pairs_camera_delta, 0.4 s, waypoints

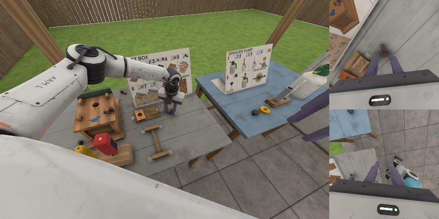R 340 44 268, 0 62 78, 2 78 -62, 40. L 34 17 679, 0 62 78, 93 28 -22, 38. Base. Head 17 52. Camera 565, 0 -62 -78

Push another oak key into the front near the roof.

R: position x=+0 y=+0 z=+0 | L: position x=+0 y=+4 z=+5 rotation rx=+0.1 ry=+0.2 rz=+0.0 grip=-38 | base forward=+0 left=+0 turn_left=+0.0 | head pan=-0.1 tilt=+0.0
